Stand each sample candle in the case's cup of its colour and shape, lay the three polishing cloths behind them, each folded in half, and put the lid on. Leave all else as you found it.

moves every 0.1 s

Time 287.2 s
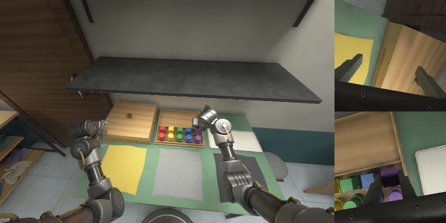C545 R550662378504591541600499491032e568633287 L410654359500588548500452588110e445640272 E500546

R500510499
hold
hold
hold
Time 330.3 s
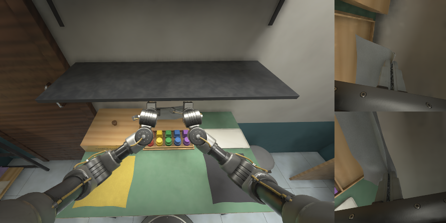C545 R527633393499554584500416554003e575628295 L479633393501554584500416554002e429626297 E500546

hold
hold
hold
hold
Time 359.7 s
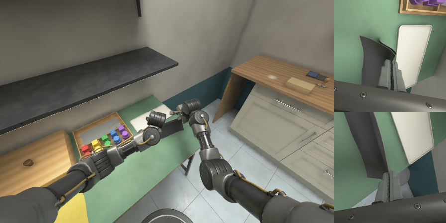C545 R519655392480588543462453580003e546625296 L476655372480588542462453580002e432622303 E500546

R505480502509512504500 L496479520509512504500
R505479501510513504500 L497479519510512504500
R505481499510513503500 L498480519510512503500
R505480499510512503500 L500480517510513503500
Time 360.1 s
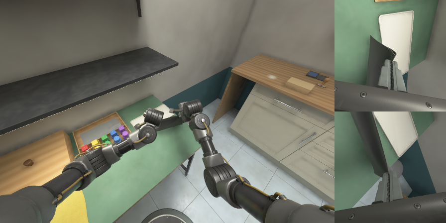C545 R521647393484581556477441578003e550629292 L475647379484581556477442578002e428620304 E500546

R505481498509512502500 L500481517510513502500
R505481497510512502500 L500482516510512502500
R503483497510511502500e529502501 L501483515510511501500
R503484497510510502500e530499504 L501483513510510501500
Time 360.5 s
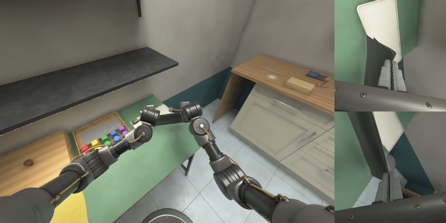C545 R522641392490574567489433573003e561630291 L475641384490574566489433574002e426622302 E500546

R503485497510509501500e532494509 L501484512510509501500
R503485497510508500500e536489513 L501486511510508501500
R502487498510507500500 L502488509511507501500
R501488499510505501500 L502488508511506501500
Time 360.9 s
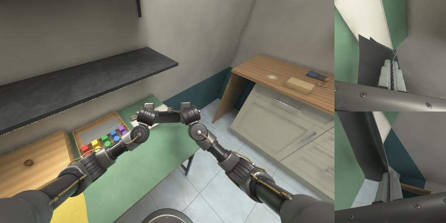C545 R523635391498563577498423563003e573627296 L476635389498564577498423564002e424624300 E500546

R501490499510504501500 L500490505511504500500
R500492499509502500500 L500492503509503500500
L500496501
R500499500
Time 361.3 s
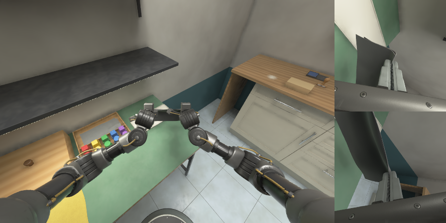C545 R523632390500555583500417555003e581622301 L476633390500556583500417556002e420623300 E500546

hold
hold
hold
hold
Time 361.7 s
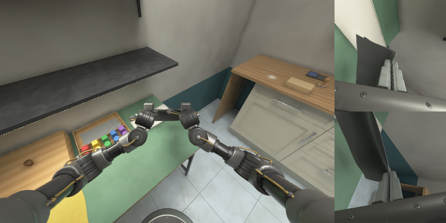C545 R523632390500556583500417556003e581622301 L476633390500556583500417556002e420623300 E500546

hold
hold
hold
hold
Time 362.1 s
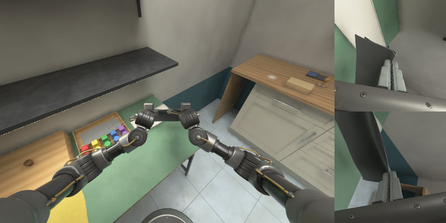C545 R523633390500556583500417556003e581622301 L476633390500556583500417556002e420623300 E500546

hold
hold
hold
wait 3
B500500502
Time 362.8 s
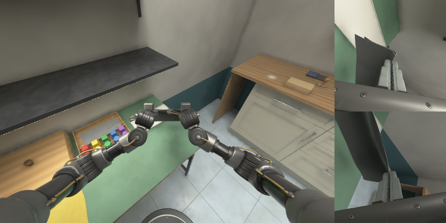C545 R523633390500556583500417556003e581622301 L476633390500556583500417556002e420623300 E500546

B502500509
B505500522
R499500500 L498500500 B509500536
B512500549
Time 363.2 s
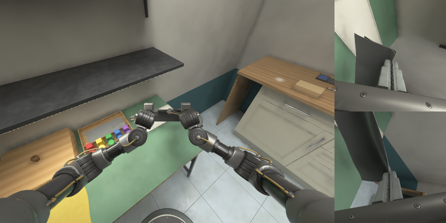C545 R523632391500556583500417556003e580622301 L476632390500556583501417556002e419623300 E500546

R497500501 L497501501 B514501559
B516501569
L499500499 B518501575
R499500500 L499500499 B519501577
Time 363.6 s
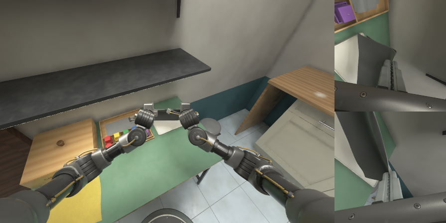C545 R523632390500556583500417556003e580622301 L475633390500556583500417556002e420623299 E500546

L499500500500499500500 B519501581
L499500500 B519501581
B518501576
B517501571
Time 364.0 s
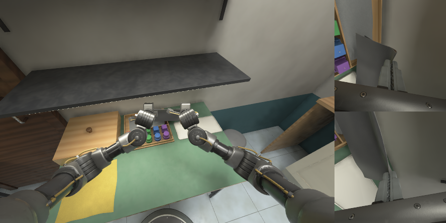C545 R523633390500556583500417556003e580622300 L475633390500556583500417556002e420623300 E500546

B515501565
B513501554
L501499500 B510501542
R502499499 L502499500 B507500529
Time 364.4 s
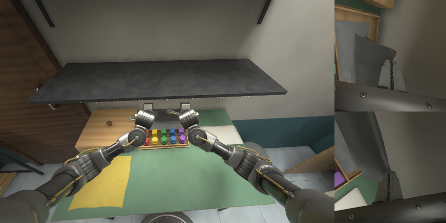C545 R523633390500556583500417556003e581622301 L475633390500556583500417556002e420623300 E500546

B504500516
R503499498 L503499499
hold
hold
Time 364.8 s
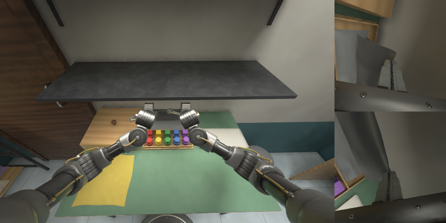C545 R523632390500556583500417556003e581622301 L476633390500556583500417556002e420623300 E500546

R500500500
hold
hold
hold
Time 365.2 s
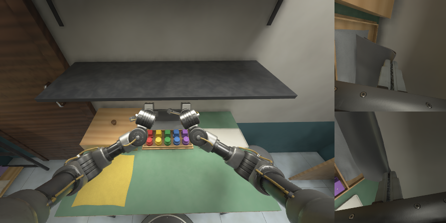C545 R524632390500556583500417556003e581622300 L476633390500556583500417556002e420623300 E500546

hold
hold
hold
hold
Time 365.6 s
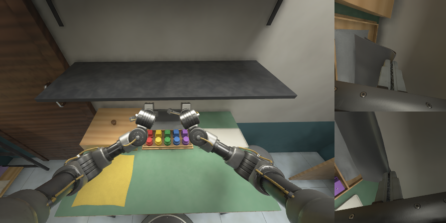C545 R523632390500556583500417556003e581622301 L476633390500556583500417556002e420623300 E500546

hold
hold
hold
hold
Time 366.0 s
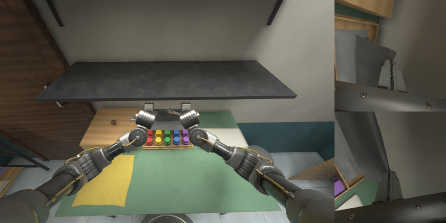C545 R523632390500556583500417556003e581622301 L476633390500556583500417556002e420623300 E500546

hold
hold
hold
hold
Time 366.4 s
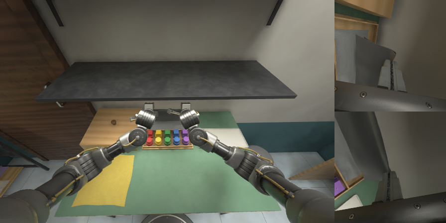C545 R523632390500556583500417556003e581622301 L476633390500556583500417556002e420623300 E500546

hold
hold
hold
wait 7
R500500505 L500500505
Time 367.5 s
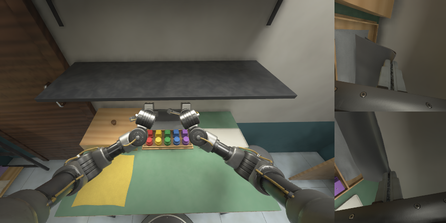C545 R523632390500556583500417556003e581622301 L476633390500556583500417556002e420623300 E500546

R500500512 L500500511
R499500521 L499500520
R499500527501499500500 L499500527501500500500
R499500533 L499501533
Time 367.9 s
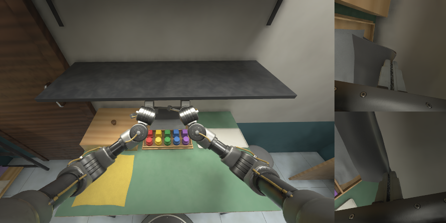C545 R523633397500556583500417556003e576623301 L476633397500556583500417556002e425624300 E500546

R499501537 L499502536501499500500
R499500540501499501500 L498501538
R499500540 L498500539501499500500
R499500538 L498500537
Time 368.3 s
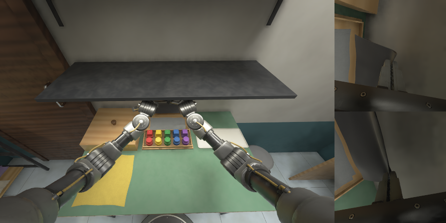C545 R523633411499555584499416555003e567621304 L475633411499555583499417555002e432621304 E500546

R499500534 L499500533
R499500528501499500500 L499500527501500499500
R499499521 L499499521
R500498514 L500500513
